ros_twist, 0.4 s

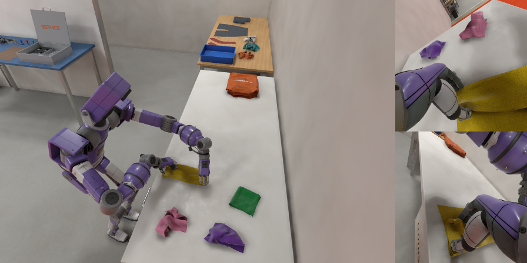R 426 100 828, 5 9 -99, 51 85 11, 50, tips 15 14 124, 21 80 126, 4 80 125, -13 80 121. L 644 113 828, -4 9 -99, -39 91 10, 51, tips 15 -14 124, 21 -80 126, 4 -80 125, -13 -80 121. Base. Camera 897 -719 1956, -24 71 -66, 94 34 2

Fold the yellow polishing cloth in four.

right_twist: {linear: {x: 0.021, y: 0.008, z: 0.003}, angular: {x: 0.08, y: -0.05, z: 0.04}}
right_gripper: {position: 0.050}
right_thumb: {thumb_x: 0.000, thumb_y: 0.000, thumb_z: 0.000}
right_index: {index_x: 0.000, index_y: 0.000, index_z: 0.000}
right_middle: {middle_x: 0.000, middle_y: 0.000, middle_z: 0.000}
right_ring: {ring_x: 0.000, ring_y: 0.000, ring_z: 0.000}
left_twist: {linear: {x: -0.004, y: 0.005, z: 0.003}, angular: {x: 0.09, y: 0.04, z: -0.07}}
left_gripper: {position: 0.051}
left_thumb: {thumb_x: 0.000, thumb_y: 0.000, thumb_z: 0.000}
left_index: {index_x: 0.000, index_y: 0.000, index_z: 0.000}
left_middle: {middle_x: 0.000, middle_y: 0.000, middle_z: 0.000}
left_ring: {ring_x: 0.000, ring_y: 0.000, ring_z: 0.000}
cmd_vel: {linear: {x: 0.000, y: 0.000}, angular: {z: 0.000}}
